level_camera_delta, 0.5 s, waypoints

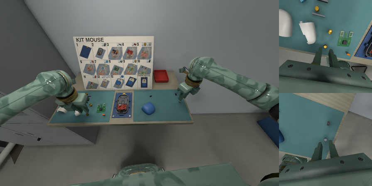R 250 435 323, 0 100 0, 86 0 52, 22. L -292 436 236, 1 100 1, 100 -1 2, 22. Base. Head -6 51. Camera 487, 0 77 63, 100 0 0

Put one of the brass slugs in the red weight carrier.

R500500500 L499532501500500500500 B500500500
